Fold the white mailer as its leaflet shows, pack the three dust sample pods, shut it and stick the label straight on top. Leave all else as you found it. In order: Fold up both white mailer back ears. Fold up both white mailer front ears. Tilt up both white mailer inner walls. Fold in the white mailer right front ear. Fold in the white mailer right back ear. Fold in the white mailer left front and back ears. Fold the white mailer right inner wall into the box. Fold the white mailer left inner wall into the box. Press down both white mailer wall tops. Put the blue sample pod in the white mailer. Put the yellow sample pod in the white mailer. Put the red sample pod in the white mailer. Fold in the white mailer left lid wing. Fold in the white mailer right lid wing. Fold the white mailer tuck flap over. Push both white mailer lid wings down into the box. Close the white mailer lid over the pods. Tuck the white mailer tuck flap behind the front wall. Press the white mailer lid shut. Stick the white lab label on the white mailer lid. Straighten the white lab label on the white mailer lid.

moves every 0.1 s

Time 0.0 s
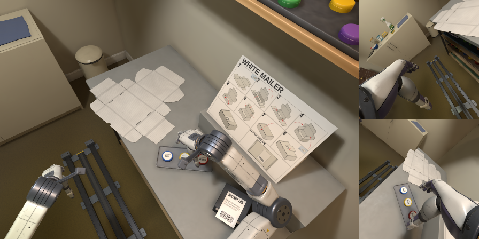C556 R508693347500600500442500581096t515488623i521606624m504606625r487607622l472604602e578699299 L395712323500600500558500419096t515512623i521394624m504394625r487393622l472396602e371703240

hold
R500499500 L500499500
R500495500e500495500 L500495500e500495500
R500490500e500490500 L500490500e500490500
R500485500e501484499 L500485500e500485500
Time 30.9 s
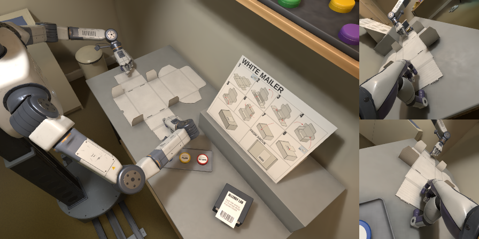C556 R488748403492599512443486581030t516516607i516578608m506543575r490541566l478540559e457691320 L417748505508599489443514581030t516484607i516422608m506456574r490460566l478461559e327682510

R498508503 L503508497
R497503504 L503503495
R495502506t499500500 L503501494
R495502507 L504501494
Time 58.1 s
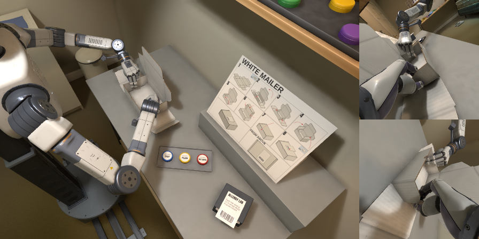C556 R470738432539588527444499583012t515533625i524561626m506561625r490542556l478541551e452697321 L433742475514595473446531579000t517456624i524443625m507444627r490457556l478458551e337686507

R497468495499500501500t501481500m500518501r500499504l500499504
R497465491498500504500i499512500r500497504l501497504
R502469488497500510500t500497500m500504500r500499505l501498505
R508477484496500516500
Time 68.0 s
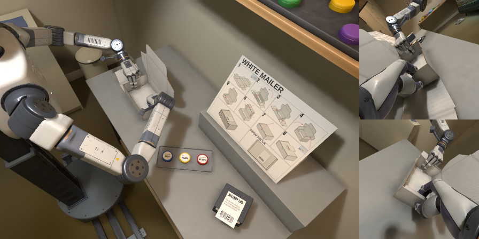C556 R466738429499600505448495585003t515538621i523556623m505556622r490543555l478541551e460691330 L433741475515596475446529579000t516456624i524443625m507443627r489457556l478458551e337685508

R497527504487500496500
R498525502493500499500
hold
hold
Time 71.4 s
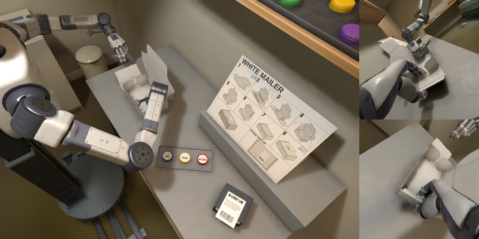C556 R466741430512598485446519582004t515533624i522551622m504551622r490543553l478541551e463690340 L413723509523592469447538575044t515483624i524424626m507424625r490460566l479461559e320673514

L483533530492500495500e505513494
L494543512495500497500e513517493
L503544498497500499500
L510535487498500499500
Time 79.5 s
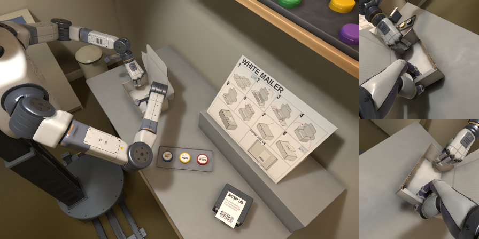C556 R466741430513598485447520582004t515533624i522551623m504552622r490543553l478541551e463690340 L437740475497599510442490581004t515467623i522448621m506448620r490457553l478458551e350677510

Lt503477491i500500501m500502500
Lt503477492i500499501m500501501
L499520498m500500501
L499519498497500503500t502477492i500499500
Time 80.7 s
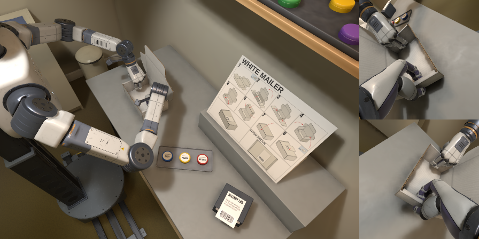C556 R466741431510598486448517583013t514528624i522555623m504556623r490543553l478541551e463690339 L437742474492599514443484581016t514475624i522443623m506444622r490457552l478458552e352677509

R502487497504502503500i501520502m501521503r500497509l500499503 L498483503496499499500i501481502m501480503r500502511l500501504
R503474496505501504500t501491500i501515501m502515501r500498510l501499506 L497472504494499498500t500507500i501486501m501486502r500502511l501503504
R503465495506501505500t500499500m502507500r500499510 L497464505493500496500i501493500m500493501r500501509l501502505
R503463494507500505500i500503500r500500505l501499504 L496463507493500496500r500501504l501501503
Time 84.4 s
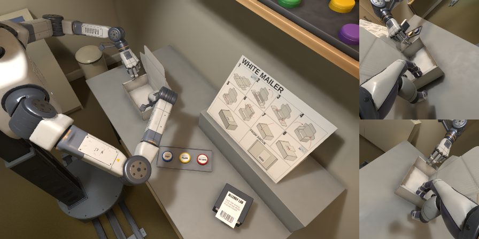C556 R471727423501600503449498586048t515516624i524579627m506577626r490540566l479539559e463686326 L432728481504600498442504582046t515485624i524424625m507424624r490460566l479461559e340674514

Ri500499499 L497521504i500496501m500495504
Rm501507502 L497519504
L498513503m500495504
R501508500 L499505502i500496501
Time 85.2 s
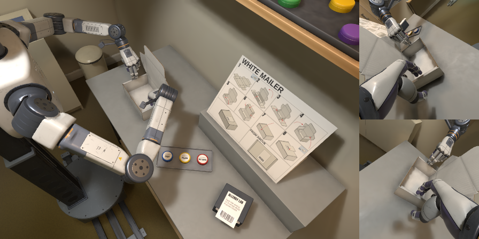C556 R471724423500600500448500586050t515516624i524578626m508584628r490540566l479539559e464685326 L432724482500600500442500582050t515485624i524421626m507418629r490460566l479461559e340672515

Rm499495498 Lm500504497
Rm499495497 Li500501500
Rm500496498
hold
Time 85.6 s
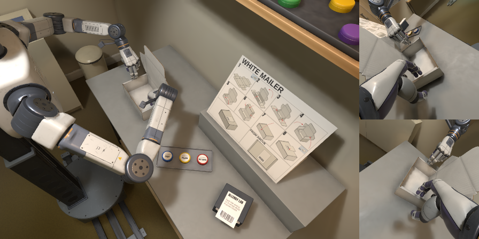C556 R471724423500600500448500586047t515516624i524578626m507578625r490540566l479539559e464684326 L432724482500600500442500582047t515485624i524422625m507422626r490460566l479461559e340672515

R501499499t500494500i500506500m500506500 L500500501t500495500i500505500m500506499
R503492493500505500500t500492500i500508500m500509500 L497494506498499499500
R507486486500511500500t500492500 L494488511497499498500i500505500m500505500
R507487482500516500500 L492488514495498496500t500497500i500505500m500504500
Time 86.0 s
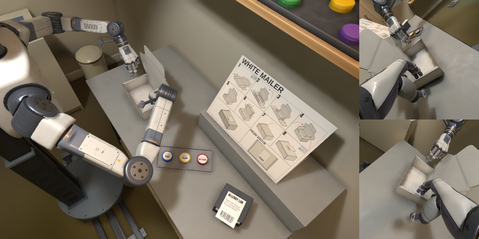C556 R472721420500600500456500590063t515508624i524585626m507586625r490540566l479539559e464683323 L431721484502600498441503581038t515480624i524427625m507427625r490460566l479461559e338671515

R505492483500519500500 L491492512493497494500t500497500i500505500m500504500
R503497485500520500500i500501500 L491496511492497493500t500497500i500505500m500505500
R504498487500521500500 L492497511491497493500t500497500i500505500m500505500
R504499486500521500500 L493498510491497494500t500497500i500505500m500504500
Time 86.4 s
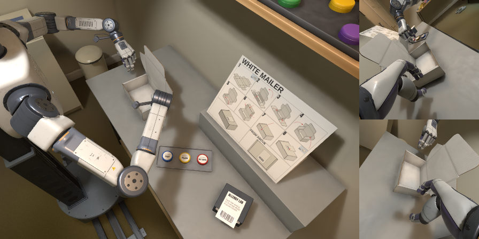C556 R474719414500600500481500598065t515507624i524586626m507587625r490540566l479539559e462680314 L428719488511599487439517578028t515477624i524434625m507433625r490460566l479461559e330672516

R505499484500520500500 L493499510492496494500t500497500i500505500m500505500e481501499
R505499481500520500500 L493498510492496493500t500496500i500505500m500505500e482500499
R506498479500520500500 L493498511492496493500t500496500i500505500m500505500
R506500475500521500500 L494499512492496493500t500496500i500505500m500505500
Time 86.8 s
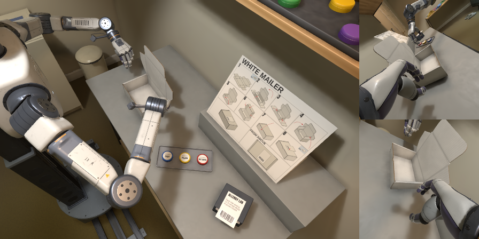C556 R476718407500600500508500600065t515507624i524586626m507587625r490540566l479539559e459677304 L425718492520595478437530572018t515473624i524440625m507439625r490460566l479461559e323672515

R507500471500521500500 L495499512492496493500t500496500i500505500m500505500
R508501465500521500500 L496499514492496493500t500496500m500504500
R509501459500521500500 L496498515492496494500t500496500
R510501456500520500500 L498499515493496494500t500496500
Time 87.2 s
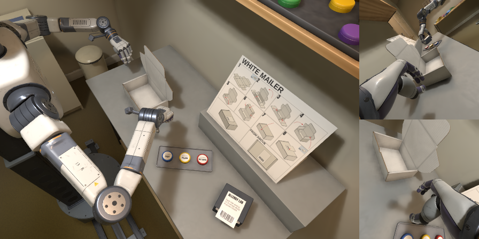C556 R479719393500600500535500594065t515507624i524587626m507587625r490540566l479539559e454668292 L424717497530590470437543565009t515468624i524444625m507443625r490460566l479461559e318674514

R510502454500520500500 L500499517493495493500t500496500
R511501454500521500500 L502500519493495493500t500496500
R510503455499520500500 L504500522493494493500
R510510457499520500500 L505500523494494493500t500495499i499503499m500503499
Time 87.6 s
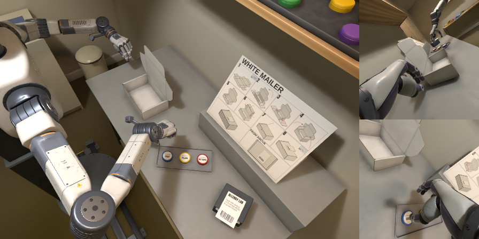C556 R484719376501600500559500581065t515507624i524587626m507587625r490540566l479539559e449647281 L425716504541584464437554556005t516464624i524444625m507444625r490460566l479461559e317677512

R509520461500518500500 L506500524494494493500t499498500i499500500m500501500
R507533472500513501500 L506500523494494493500t500495499i499503499m500503499r500500499
R504539484500507501500 L506500521494494494500t500502500i500499500m500499500r500499500
R501531495 L504500514496496496500t500501500
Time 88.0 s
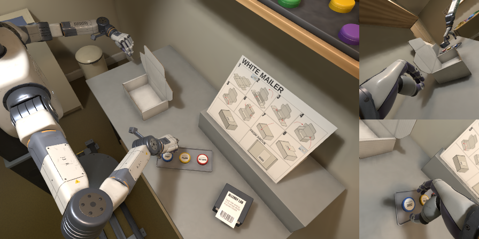C556 R486731367500600500570500571065t515507624i524587626m507587625r490540566l479539559e449641280 L428716512550577462438563546001t515461624i523446625m507446624r490460566l479461559e319681510

Lt500502501m500498501r500500501
L500500501
R499500500
hold
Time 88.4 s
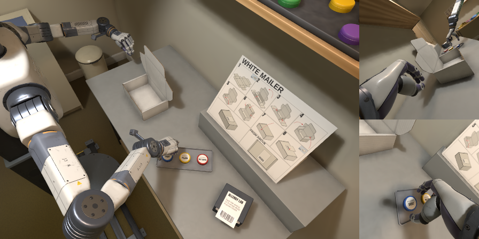C556 R486733367500600500570500571065t515507624i524587626m507587625r490540566l479539559e449644280 L428716513551577461439564546003t515463624i523444625m507444625r490460566l478461559e319682510

hold
R500500500
L501500500
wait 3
R499510501
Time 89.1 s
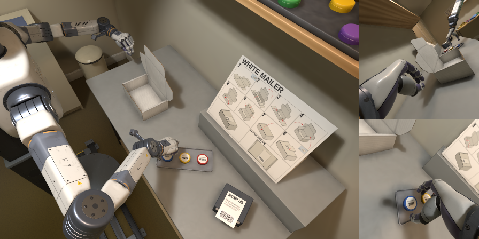C556 R486733367500600500570500571065t515507624i524587626m507587625r490540566l479539559e449644280 L428716513551577461438564546003t515462624i523444625m507444625r490460566l478461559e320682510

R499520502
R498525502
R500522501
R500520501
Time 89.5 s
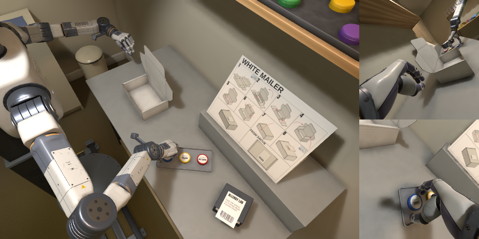C556 R486742367500600500570500571065t515507624i524587626m507587625r490540566l479539559e448652280 L428716513551577461438564546003t515462624i523444625m507444625r490460566l478461559e320682510

R500518500
R500512500
hold
R499503499
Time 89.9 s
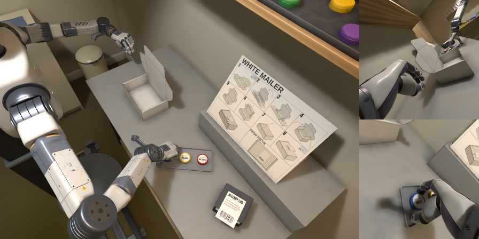C556 R486745368500600501570499571064t515507624i524586626m507586625r490540566l479539559e447656281 L428716513551577461439564546003t515462624i523444625m507444625r490460566l478461559e320682510

hold
hold
Rt500506500i500496499m500495500
Ri500496500
Ri500495500
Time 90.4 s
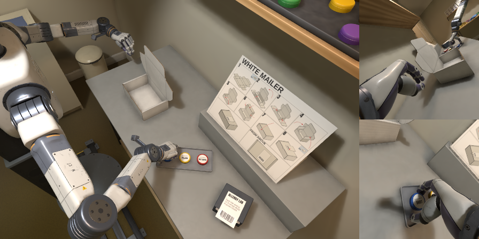C556 R486745368500600501570500571060t515508624i524583625m507584625r490540566l479539559e447656281 L428716513551577461439564546003t515462624i523444625m507444625r490460566l478461559e320682510

Rt500506500i500495500m500495500
Rt500505500i500495500m500495500
Rt500505500i500495500
Rt500505500i500495500m500496500
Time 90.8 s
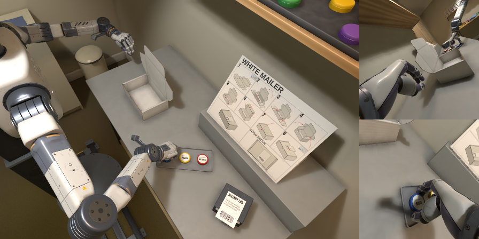C556 R486745368500600501570500571053t515511624i524580625m507578625r490540566l479539559e447656281 L428716513551577461439564546003t515462624i523444625m507444625r490460566l478461559e320682510

Rt500505500i500495500m500496500
Rm500496500
Rt500505500i500495500m500499500
Rt501500500i500495500m500501500
Ri500495500
Rt501503500i500499500m500499500
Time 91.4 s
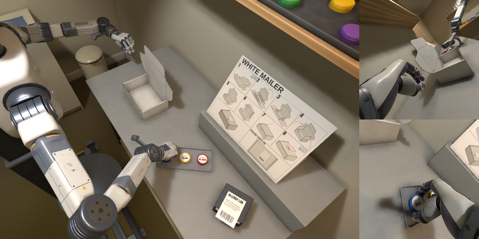C556 R486745368500600501570499571049t515512624i524575626m507577625r490540566l479539559e447656281 L428716513551577461439564546003t515462624i523444625m507444625r490460566l478461559e320682510

Rt501509499i499497499m500496499r500500499l500500499
Rt501515499i499495499m500494499r500500497l501500497
Rt501517498i499493499m500493499
R500496499i499493499r500500497
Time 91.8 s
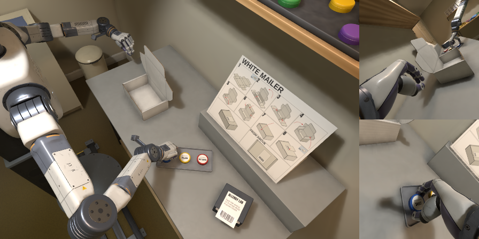C556 R485745367500600500570500571046t515514624i524575625m507575625r490540563l479539556e447656281 L428716513551577461439564546003t515462624i523444625m507444625r490460566l478461559e320682510

R500484500i499492499m500493499r500500497l501500498
R501467500l500500498
R500451501r500500497l500500498
R498445508500501500500r500500497l500500498
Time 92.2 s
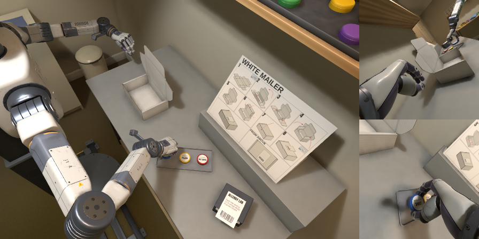C556 R486732368500600500570500571045t515515624i524575625m507575625r491540560l479539554e448646280 L428716513551577461438564546003t515462624i523444625m507444625r490460566l478461559e320682510

R495449521500502500500
R492464536500504500500r500501498l500501498
R489481549500505500500e507569518
R488493556500506500500
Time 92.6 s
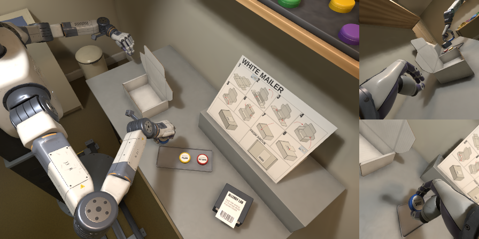C556 R482719381500600500574500567045t515515624i524575625m507575625r491541558l479540552e450652282 L428716513551577461438564546003t515462624i523444625m507444625r490460566l478461559e320682510

R487498561500506500500t500515498r499501499l500501499
R486500560500506500500
R484500560500506500500
R481500559499505500500m500492498r500501499l500501499
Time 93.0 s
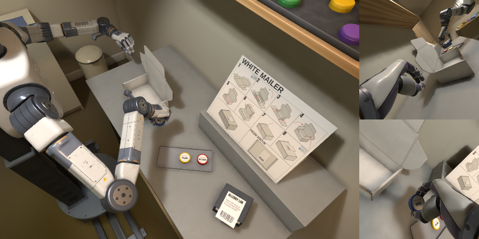C556 R476719404500600501579500561045t514515624i524575625m507575625r490541557l478541551e454683303 L428716513551577461438564546003t515462624i523444625m507444625r490460566l478461559e320682510

R478500558499504500500
R475501557
R473501556500502500500e501525565
R472501554e499519563
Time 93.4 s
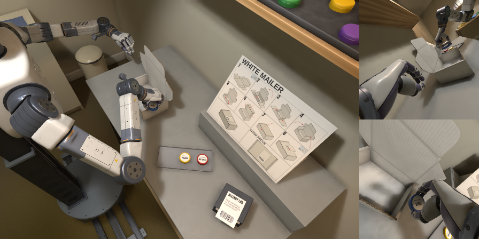C556 R467719426500600500581501558045t514515624i524575625m507575625r490542556l478542551e455697329 L428716513551577461438564546003t515462624i523444625m507444625r490460566l478461559e320682510

R472501554500502499500e496515562 Le499497502
R472502554
R472501554501502500500
R472501554
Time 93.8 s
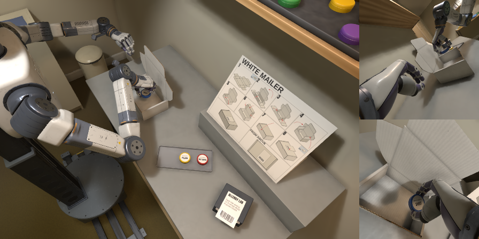C556 R456720446500600500583500556045t514515624i524575625m507575625r490542556l478542551e452701353 L428716513551577461438564546003t515462624i523444625m507444625r490460566l478461559e319681510

R471501554500501500500
R473505552500501499500e484498553
R475513548e483498544
R482525535501501500500e484502527
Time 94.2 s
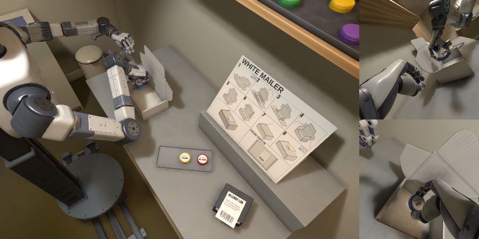C556 R445723465501600500583500555045t514515624i524575625m507575625r490542556l478542551e446702373 L428716513551577461438564546003t515462624i523444625m507444625r490460566l478461559e319681510

R490537519
R497545505
R500545499
R500539498
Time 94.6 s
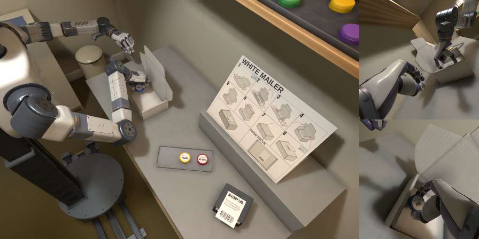C556 R444739468500600500584500555045t514515624i524575625m507575625r490542556l478542551e440705374 L428716513551577461438564546003t515462624i523444625m507444625r490460566l478461559e319681510

R499530500
R500519500
hold
hold
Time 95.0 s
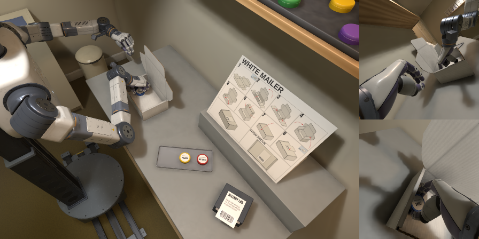C556 R444745468500600501583500555045t514515624i524575625m507575625r490542556l478542551e438707372 L428716513551577461438564546003t515462624i523444625m507444625r490460566l478461559e319681510

R500501499
hold
Rt501512499i500495500m499494499r500501500
Rt500504500i500498500m500498500
Rt500499500i500501500m500501500r500499500
Rt500497500i500503500m500503500r500499500
Rt500495500i500505500m500505500
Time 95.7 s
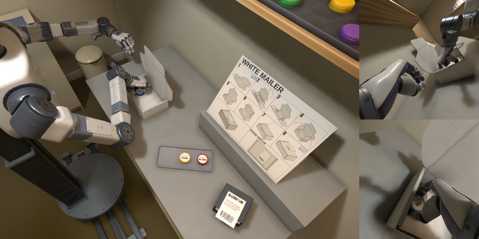C556 R444745468500600501584500555049t514512624i524576625m506576625r490542556l478542551e438707372 L428716513551577461438564546003t515462624i523444625m507444625r490460566l478461559e319681510

Rt500491500i500512500m500513500r500499504l500499503
Rt501491500i500513500m500514500
Rt501495500i499512499m500513500r500499507l501498506
R501499500t501501500l500499503
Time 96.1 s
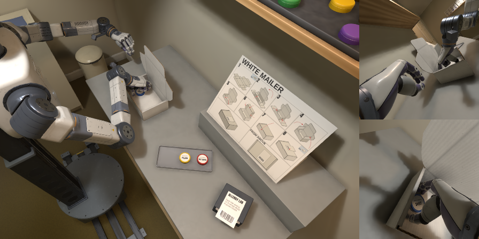C556 R444745468500600501584499555071t515504624i523590625m506589625r490540562l478540555e438707372 L428716513551577461438564546003t515462624i523444625m507444625r490460566l478461559e319681510

R500489500t500503500i500499500r500500504e505495503
R500475501i500496501m500502500l500500502
R500458501500500500500m500496500r500500502
R501448499m500495500 L500500500
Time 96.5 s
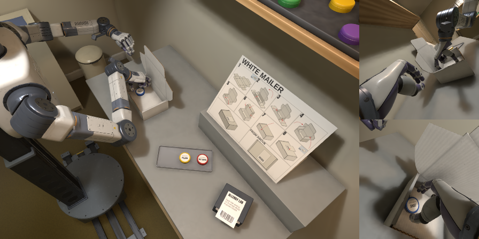C556 R444734468500600501584499555067t515507624i523587626m506591625r490540565l478539558e440705373 L428716513551577461438564546003t515462624i523444625m507444625r490460566l478461559e320681510

R506448489m500495500l500500502
R512457477e519490490
R521474461
R526488452l501500501
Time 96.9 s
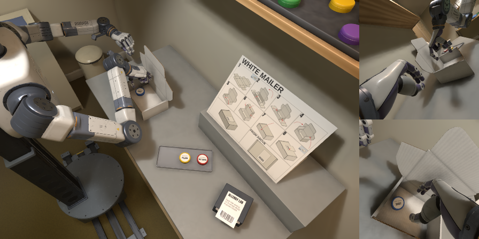C556 R449720458500600501584499555065t515507624i523587626m506587625r490540566l478539559e447702370 L428716513551577461439564546003t515462624i523444625m507444625r490460566l478461559e320681510

R528498446
R528499446
R528499446e513494442
R528499447e512490442
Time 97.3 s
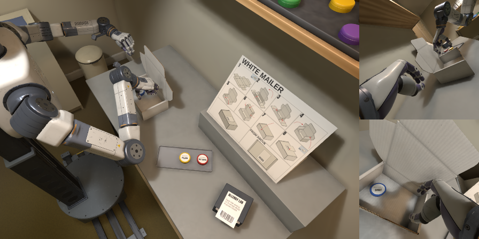C556 R460719438500600501584499555065t515507624i523587626m506587625r490540566l479539560e452702349 L428716513551577461439564546003t515462624i523444625m507444625r490460566l478461559e320681510

R528499447
R528499446
R528498446
R528499447
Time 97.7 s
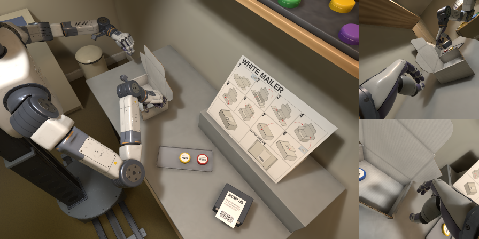C556 R471719417500600501584499555065t515507624i523587626m506587625r490540566l479539560e455696326 L428716513551577461439564546003t515462624i523444625m507444625r490460566l478461559e320681510

R530499448500498500500
R531500448500496500500e497461439
R533500449500495500500e497454441
R534500450500494500500
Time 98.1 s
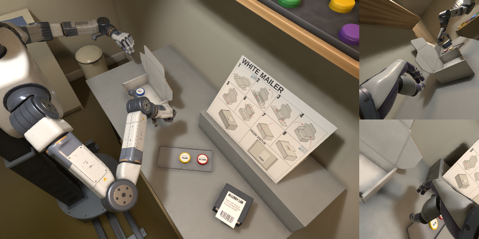C556 R483719398500600500581500559065t515507624i523587626m506587625r490540566l479539560e454683303 L428716513551577461439564546003t515462624i523444625m507444625r490460566l478461559e320681510

R535500450500494500500
R535501450500493500500
R535501450500493500500
R535502451500493500500
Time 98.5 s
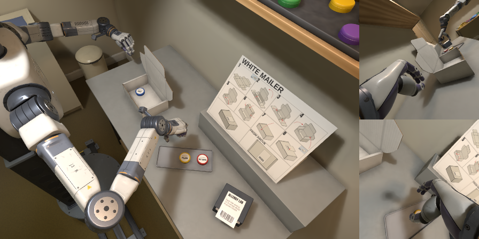C556 R497719379500600500575500567065t515507624i523587626m506587625r490540566l479539560e451662286 L428716513551577461439564546003t515462624i523444625m507444625r490460566l478461559e319681510

R532508454500494500500
R528518460500495500500
R519532472
R510540485500498500500
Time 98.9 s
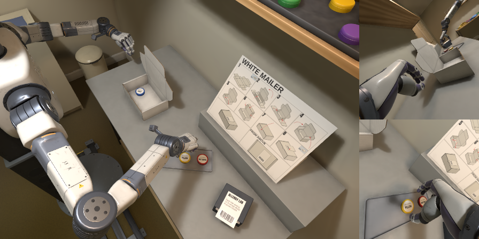C556 R506727366500600500571500571065t515507624i523587626m506587625r490540566l479539560e450650282 L428716513551577461439564546003t515462624i523444625m507444625r490460566l478461559e319681510

R503531495
R501515499
hold
hold
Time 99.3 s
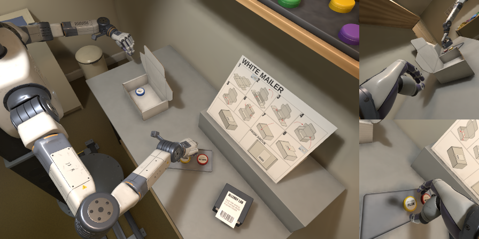C556 R507733365500600500570500571065t515507624i523587626m506587625r490540566l479539560e450655282 L428716513551577461438564546003t515462624i523444625m507444625r490460566l478461559e320681510

hold
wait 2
R500499500
hold
hold
